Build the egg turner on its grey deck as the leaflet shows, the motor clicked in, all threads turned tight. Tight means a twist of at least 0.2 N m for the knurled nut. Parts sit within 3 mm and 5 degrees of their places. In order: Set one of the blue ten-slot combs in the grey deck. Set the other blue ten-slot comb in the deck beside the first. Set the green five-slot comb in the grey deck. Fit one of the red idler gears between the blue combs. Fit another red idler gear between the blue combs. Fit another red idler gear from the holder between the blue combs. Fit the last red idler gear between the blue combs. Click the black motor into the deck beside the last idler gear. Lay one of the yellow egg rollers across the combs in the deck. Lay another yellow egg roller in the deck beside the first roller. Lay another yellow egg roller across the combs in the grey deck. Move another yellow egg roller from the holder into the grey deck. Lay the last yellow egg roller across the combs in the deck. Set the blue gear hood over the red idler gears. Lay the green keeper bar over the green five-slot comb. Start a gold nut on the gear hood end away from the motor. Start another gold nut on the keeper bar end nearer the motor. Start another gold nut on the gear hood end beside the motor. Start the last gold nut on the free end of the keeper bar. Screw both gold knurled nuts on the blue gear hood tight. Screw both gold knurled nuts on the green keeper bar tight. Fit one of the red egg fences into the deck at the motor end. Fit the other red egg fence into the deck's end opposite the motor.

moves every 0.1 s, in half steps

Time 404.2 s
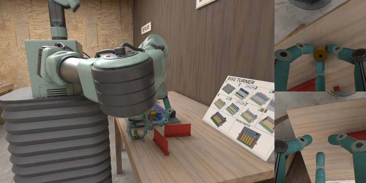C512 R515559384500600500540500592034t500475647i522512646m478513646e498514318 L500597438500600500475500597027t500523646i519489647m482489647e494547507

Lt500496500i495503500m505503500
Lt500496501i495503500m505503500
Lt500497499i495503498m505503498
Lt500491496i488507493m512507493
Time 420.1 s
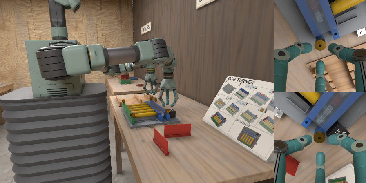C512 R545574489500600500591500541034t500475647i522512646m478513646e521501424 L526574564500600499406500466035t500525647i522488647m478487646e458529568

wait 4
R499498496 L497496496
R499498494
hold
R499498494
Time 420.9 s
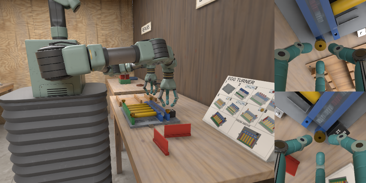C512 R545574488500600500591500541034t500475647i522512646m478513646e521501424 L526574563500600500406500466035t500525647i522488647m478487646e458529568

hold
hold
hold
R498512498 L497510496
R496524499 L497524496
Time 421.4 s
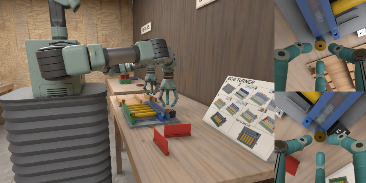C512 R546574488500600500591500541034t500475647i522512646m478513646e521501423 L526574563500600500406500466035t500525647i522488647m478487646e458529568

R496538499 L497538496
R498540498 L499540496
R498534498 L500534498
R498526498 L500526498
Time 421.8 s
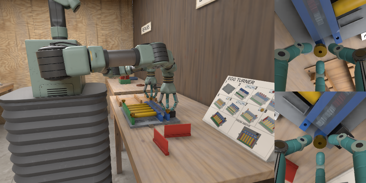C512 R545580488500600500591500541034t500475647i522512646m478513646e521505424 L526580563500600500406500466035t500525647i522488647m478487646e457533567

R497516496 L498514498
L497506496
hold
hold
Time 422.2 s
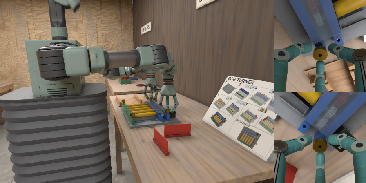C512 R545582488500600500591500541034t500475647i522512646m478513646e521506424 L526582563500600500406500466035t500525647i522488647m478487646e457534567

R498498498502480500500
R498498498502464500500
R498498498500464500500
hold
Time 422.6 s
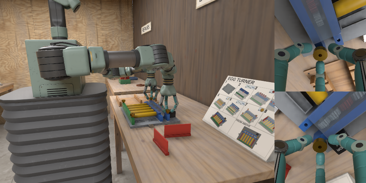C512 R545582488500600500584500555034t500475647i522512646m478513646e521506424 L526582563500600500406500466035t500525647i522488647m478487646e457534567

hold
hold
hold
Rt500504500i497499500m503498500 Lt500495500i495502500m503502501
R499498496502502500500t500505500i496498500m504497500 L500498498502504500500t500494500i495503500
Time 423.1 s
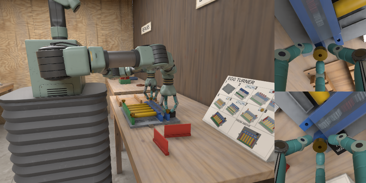C512 R545582488500600500583500556032t500476647i521512646m480512646e521506424 L526582563500600500406500466031t500523647i521488647m479488647e457534567

R499498496502506500500t500505500 L500498498500506500500t500494500i495503500m504502501
R499498496500510500500t500505500i496498500m504498500 L500498498500510500500t500494500i495503500m505503500
R498498498500516500500t500501500i496498500m504498500 L498498498500516500500t500499499i495503499m505503499
R498498498500528500500i496498500m504498500 L498498498500528500500t500500499i499501499m506503499
